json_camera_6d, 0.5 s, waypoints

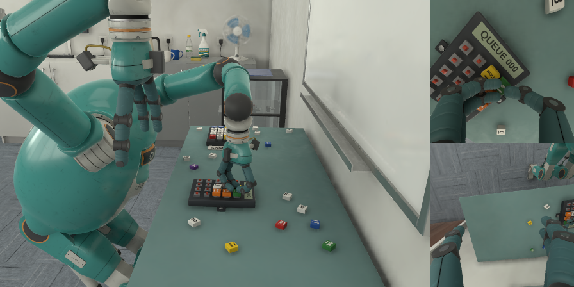R -120 -9 586, 0 94 35, 12 -35 93, 126, tips 0 -75 146, 12 74 147, -12 74 147. L 58 129 1016, 0 94 35, 66 26 -70, 4, tips 0 11 128, 12 -10 130, -12 -10 130. Base. Camera 512, 0 -94 -35
{"right": {"position": [-0.120, -0.009, 0.586], "rotation": [-0.993, -0.043, 0.108, 0.117, -0.348, 0.930], "gripper": 0.126, "thumb": [0.000, -0.075, 0.146], "index": [0.012, 0.074, 0.147], "middle": [-0.012, 0.074, 0.147]}, "left": {"position": [0.058, 0.129, 1.016], "rotation": [0.750, -0.231, 0.620, 0.662, 0.259, -0.704], "gripper": 0.004, "thumb": [0.000, 0.011, 0.128], "index": [0.012, -0.010, 0.130], "middle": [-0.012, -0.010, 0.130]}, "base": [0.000, 0.000, 0.000]}

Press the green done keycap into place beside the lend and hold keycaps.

{"right": {"position": [-0.120, -0.009, 0.586], "rotation": [-0.993, -0.043, 0.108, 0.117, -0.348, 0.930], "gripper": 0.126, "thumb": [0.000, -0.075, 0.146], "index": [0.012, 0.074, 0.147], "middle": [-0.012, 0.074, 0.147]}, "left": {"position": [0.058, 0.133, 1.019], "rotation": [0.750, -0.231, 0.620, 0.661, 0.259, -0.704], "gripper": 0.031, "thumb": [0.000, 0.028, 0.131], "index": [0.012, -0.025, 0.132], "middle": [-0.012, -0.026, 0.132]}, "base": [0.000, 0.000, 0.000]}
